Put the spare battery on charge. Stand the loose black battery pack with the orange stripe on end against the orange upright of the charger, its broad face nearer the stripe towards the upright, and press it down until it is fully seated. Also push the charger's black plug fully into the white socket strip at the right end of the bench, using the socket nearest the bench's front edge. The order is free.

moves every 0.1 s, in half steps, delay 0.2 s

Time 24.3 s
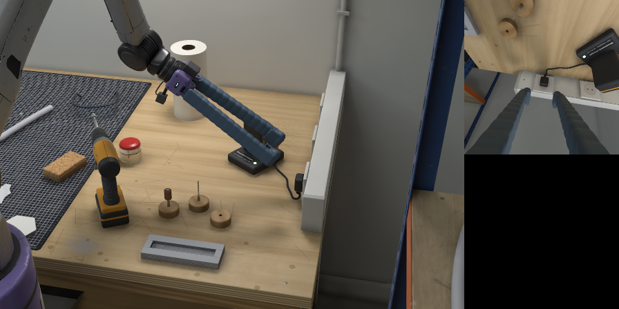C533 R531736620580557481521504598068e425580593

hold
hold
hold
hold
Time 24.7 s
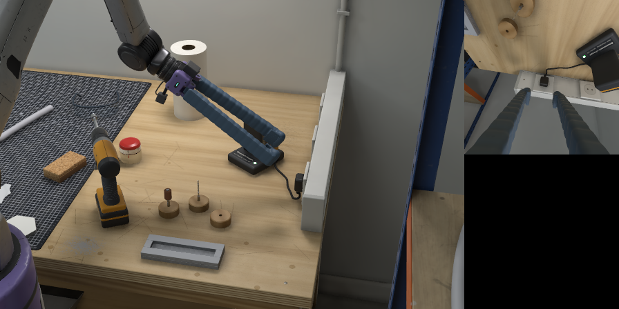C533 R531736620580557481521504598068e425580593

done
